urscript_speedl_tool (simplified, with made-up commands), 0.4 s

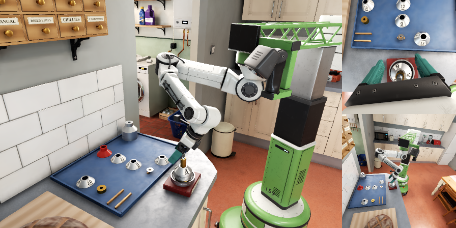R 25 547 846, -51 84 17, 31 0 95, 83. Base. Camera 689, 0 40 92, 100 -1 0

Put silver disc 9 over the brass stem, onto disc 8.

speedl(in_tool([0.165, 0.037, 0.152, 0.03, 0.01, -0.03]), a=5)
rq_move(29)
set_base([0.000, 0.000, 0.000])
